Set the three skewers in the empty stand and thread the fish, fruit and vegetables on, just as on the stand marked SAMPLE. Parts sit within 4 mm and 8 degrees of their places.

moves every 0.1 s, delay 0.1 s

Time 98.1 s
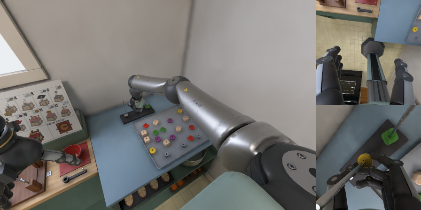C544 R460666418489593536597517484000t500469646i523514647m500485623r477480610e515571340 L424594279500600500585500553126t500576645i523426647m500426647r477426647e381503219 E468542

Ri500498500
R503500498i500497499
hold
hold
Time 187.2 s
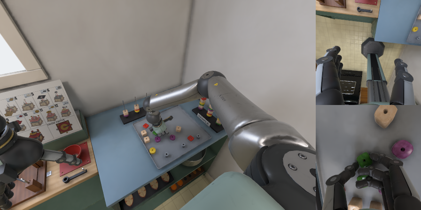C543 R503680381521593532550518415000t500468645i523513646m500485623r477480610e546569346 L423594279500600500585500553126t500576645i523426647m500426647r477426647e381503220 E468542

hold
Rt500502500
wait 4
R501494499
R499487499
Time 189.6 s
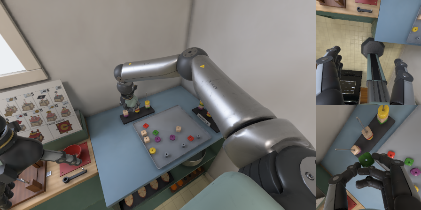C543 R451640396491593536597517481000t500473646i523517648m500485623r477480610e522548343 L423594279500600500585500553126t500576645i523426647m500426647r477426647e381503219 E468542

R478485506500491501500t500503500
R485489504500495500500t500503500
R490492503500497500500i500499499
R494494502500498501500t500503500
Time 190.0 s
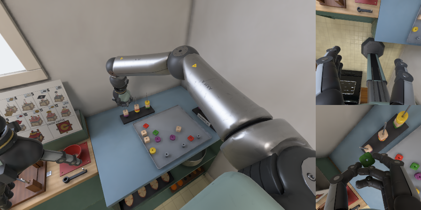C543 R443634399487593535598517491000t500475646i523518649m500485623r477480610e516546341 L424594279500600500585500553126t500576645i523426647m500426647r477426647e381503219 E468542

R497496501i500499500
R498497500501499500500
R499498499
R500498499500500500500
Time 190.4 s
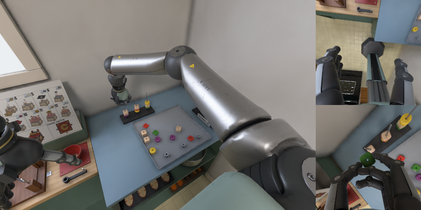C543 R442634400486593535598517493000t500476646i523519649m500485623r477480610e515546340 L424594279500600500585500553126t500576645i523426647m500426647r477426647e381503219 E468542

hold
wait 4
R502500499
hold
hold
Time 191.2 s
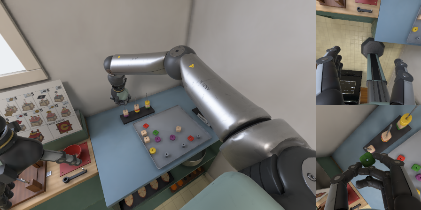C543 R442634400486593535598517492000t500476646i523519649m500485623r477480610e515546340 L424594279500600500585500553126t500576645i523426647m500426647r477426647e381503219 E468542

hold
R500498504
R499498511
R498499514
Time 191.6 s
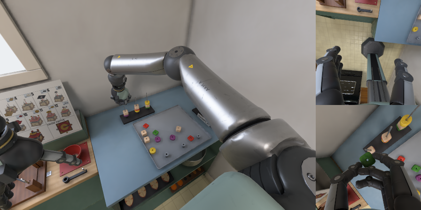C543 R441633401486593535598517492000t500476646i523519649m500485623r477480610e514546340 L424594279500600500585500553126t500576645i523426647m500426647r477426647e381503219 E468542

R497499515
R498498511
R500499506
R501501502
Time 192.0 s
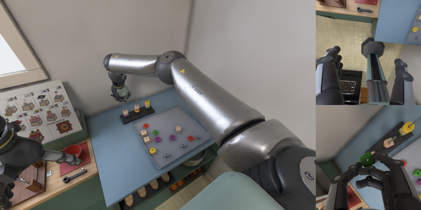C544 R440633407486593535598517492000t500476646i523519649m500485623r477480610e508549338 L424594279500600500585500553126t500576645i523426647m500426647r477426647e381503219 E468542

R501503499
R501505498
R501506498
R501505499
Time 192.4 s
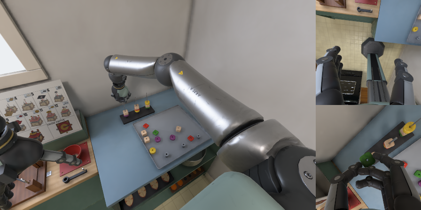C543 R440635408486593535598517492000t500476646i523519649m500485623r477480610e507551337 L424594279500600500585500553126t500576645i523426647m500426647r477426647e381503219 E468542

R502505499
R502508498
R503512498
R504520499
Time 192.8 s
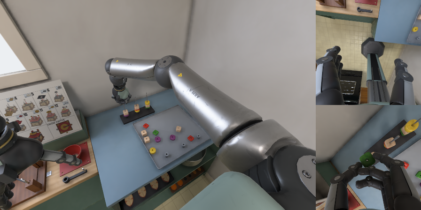C543 R440639408486593535598517492000t500476646i523519649m500485623r477480610e507552338 L424594279500600500585500553126t500576645i523426647m500426647r477426647e381503219 E468542

R506528499
R505531498
R504531499
R504527498
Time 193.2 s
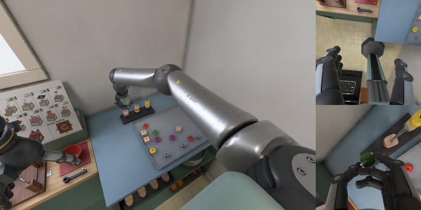C544 R442653408486593535598517492000t500476646i523519649m500485623r477480610e506561337 L424594279500600500585500553126t500576645i523426647m500426647r477426647e381503219 E468542

R505521498
R505513498
R505508499
hold
